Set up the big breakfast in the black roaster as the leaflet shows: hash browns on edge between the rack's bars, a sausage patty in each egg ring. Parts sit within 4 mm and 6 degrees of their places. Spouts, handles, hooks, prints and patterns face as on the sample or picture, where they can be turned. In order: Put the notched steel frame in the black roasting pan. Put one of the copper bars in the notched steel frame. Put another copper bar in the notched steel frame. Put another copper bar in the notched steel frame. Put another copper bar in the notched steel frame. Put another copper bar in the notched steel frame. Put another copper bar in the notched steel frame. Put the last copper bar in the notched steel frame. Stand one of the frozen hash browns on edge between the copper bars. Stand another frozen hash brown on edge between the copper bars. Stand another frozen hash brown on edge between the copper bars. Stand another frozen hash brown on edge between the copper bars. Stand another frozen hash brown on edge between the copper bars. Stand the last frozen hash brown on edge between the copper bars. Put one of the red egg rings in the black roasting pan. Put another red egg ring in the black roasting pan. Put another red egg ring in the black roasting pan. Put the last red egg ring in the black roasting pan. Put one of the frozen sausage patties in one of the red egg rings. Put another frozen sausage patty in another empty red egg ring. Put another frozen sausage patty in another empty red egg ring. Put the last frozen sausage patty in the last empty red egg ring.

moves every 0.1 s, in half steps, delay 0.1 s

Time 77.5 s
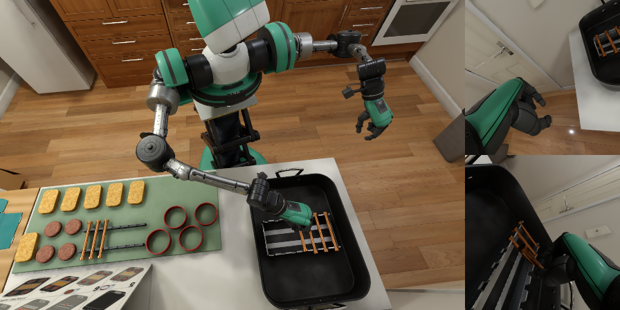C559 R554684291522587456597481512000t515536624i516556626m506545564r490542558l478542553e440644338 L613661369500600500446500584010t515471624i515436625m507456574r490460566l479461559e613641469

R511546499500500494500
R500528500
hold
hold
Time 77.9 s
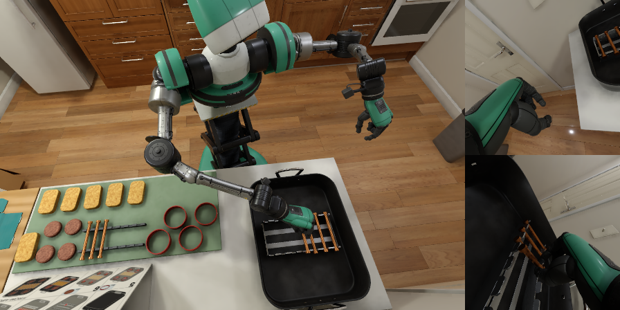C559 R557692291525586456597478512000t515536624i516556626m506545564r490542558l478542553e443650338 L612661368500600500446500584010t515471624i515436625m507456574r490460566l479461559e613641469

hold
R499504499
R496510499
R496518499499502501500
R496520499
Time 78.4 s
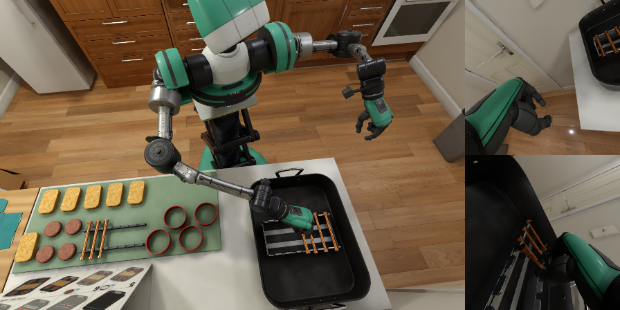C559 R557693291525586456597478512000t515536624i516556626m506545564r490542558l478542553e443650339 L612661369500600500446500584010t515471624i515436625m507456574r490460566l479461559e613641469

R500520500500502500500
R500516500
R500514500
R499512501t502506498i501495498
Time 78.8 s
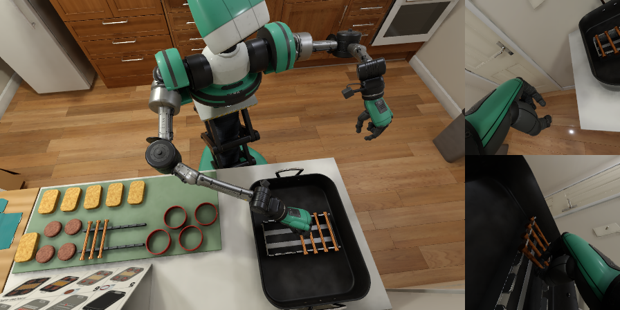C559 R556697291524586455597479511000t515536624i516556626m506545564r490542558l478542553e444652339 L612661369500600500446500584010t515471624i515436625m507456574r490460566l479461559e613641469

R499508501t500502499i500498499
Rt500499500i500501500
Rt500499500i500501500
Rt500498500i500502500
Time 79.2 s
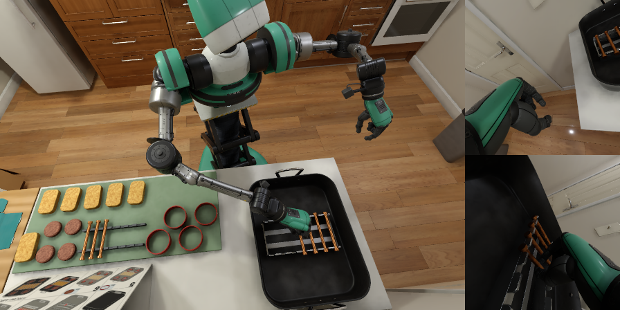C559 R556699291524586455597479511002t515534624i516557626m506545564r490542558l478542553e444653339 L612661369500600500446500584010t515471624i515436625m507456574r490460566l479461559e613641469

Rt500497500i500502500
Rt500497500i499503500
Rt500499500i499504500m500500502r500500502l500499502
Rl500498504
